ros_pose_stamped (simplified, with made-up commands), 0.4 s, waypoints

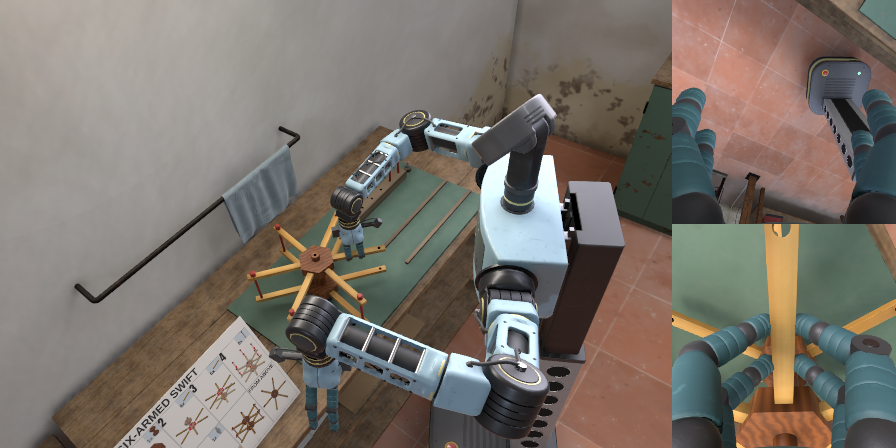R 461 -150 179, 0 -1 -100, -33 95 -1, 11, tips 19 -14 130, 19 13 130, -19 13 130, -19 -14 130. L 390 419 482, 0 0 -100, 0 -100 0, 112, tips 19 66 131, 19 -66 131, -19 -66 131, -19 66 131. Base. Camera 199 839 1404, 20 -65 -73, -98 -17 -11
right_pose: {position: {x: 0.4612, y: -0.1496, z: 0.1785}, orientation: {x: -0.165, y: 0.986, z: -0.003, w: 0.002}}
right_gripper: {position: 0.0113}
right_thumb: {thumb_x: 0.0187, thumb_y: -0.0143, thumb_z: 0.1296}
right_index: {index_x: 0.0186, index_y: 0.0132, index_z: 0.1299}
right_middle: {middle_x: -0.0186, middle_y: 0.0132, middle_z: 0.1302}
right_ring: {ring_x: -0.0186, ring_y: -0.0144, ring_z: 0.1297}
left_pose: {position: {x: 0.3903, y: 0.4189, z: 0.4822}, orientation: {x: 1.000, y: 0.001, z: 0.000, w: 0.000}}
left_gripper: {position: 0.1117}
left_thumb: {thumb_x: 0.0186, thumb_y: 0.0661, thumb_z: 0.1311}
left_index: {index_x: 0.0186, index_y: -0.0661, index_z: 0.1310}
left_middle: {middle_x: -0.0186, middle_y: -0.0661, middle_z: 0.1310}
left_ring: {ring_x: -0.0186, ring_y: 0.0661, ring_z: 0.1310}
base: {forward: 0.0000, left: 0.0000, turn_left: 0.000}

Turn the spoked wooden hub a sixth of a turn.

right_pose: {position: {x: 0.4548, y: -0.1133, z: 0.1786}, orientation: {x: -0.004, y: 1.000, z: -0.003, w: 0.001}}
right_gripper: {position: 0.0000}
right_thumb: {thumb_x: 0.0187, thumb_y: 0.0066, thumb_z: 0.1195}
right_index: {index_x: 0.0186, index_y: -0.0181, index_z: 0.1103}
right_middle: {middle_x: -0.0186, middle_y: -0.0199, middle_z: 0.1096}
right_ring: {ring_x: -0.0186, ring_y: 0.0178, ring_z: 0.1101}
left_pose: {position: {x: 0.3903, y: 0.4192, z: 0.4821}, orientation: {x: 1.000, y: 0.001, z: 0.000, w: 0.000}}
